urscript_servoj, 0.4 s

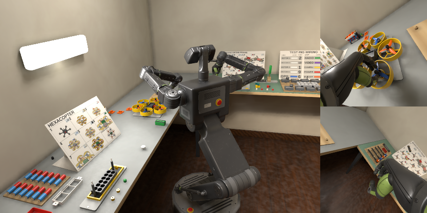R joints 92 86 -64 124 75 -93 54, 399 -394 1009, 1 0 -100, 94 -34 1, 11, tips 17 29 106, 18 65 108, 6 44 74, -10 40 66, -21 39 59. L joints 111 8 -112 98 -92 104 -30, 456 73 888, 2 5 -100, -41 -91 -6, 20, tips 14 -29 124, 24 -64 125, 6 -65 125, -10 -40 65, -22 -40 58. Torso joints 314. Base. Camera -1120 821 1590, 84 -38 -39, -44 -90 -8
servoj([1.6140, 1.4956, -1.1132, 2.1624, 1.3046, -1.6164, 0.9470]) # right
rq_move(227) # right
set_thumb([0.017, 0.029, 0.106]) # right
set_index([0.018, 0.065, 0.108]) # right
set_middle([0.006, 0.044, 0.074]) # right
set_ring([-0.010, 0.040, 0.066]) # right
set_little([-0.021, 0.039, 0.059]) # right
servoj([1.9287, 0.1436, -1.9621, 1.7152, -1.6061, 1.8130, -0.5321]) # left
rq_move(201) # left
set_thumb([0.014, -0.029, 0.124]) # left
set_index([0.024, -0.064, 0.125]) # left
set_middle([0.006, -0.065, 0.125]) # left
set_ring([-0.010, -0.040, 0.065]) # left
set_little([-0.022, -0.040, 0.058]) # left
set_torso([0.314])
set_base([0.000, 0.000, 0.0000])

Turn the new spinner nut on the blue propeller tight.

set_index([0.017, 0.065, 0.108]) # right
set_middle([0.006, 0.044, 0.073]) # right
servoj([1.9236, 0.1468, -1.9701, 1.7323, -1.6367, 1.7921, -0.5541]) # left
rq_move(231) # left
set_thumb([0.015, -0.034, 0.124]) # left
set_index([0.024, -0.056, 0.126]) # left
set_middle([0.006, -0.057, 0.125]) # left
set_ring([-0.010, -0.040, 0.066]) # left
set_little([-0.021, -0.039, 0.059]) # left
set_base([0.000, 0.000, -0.0001])
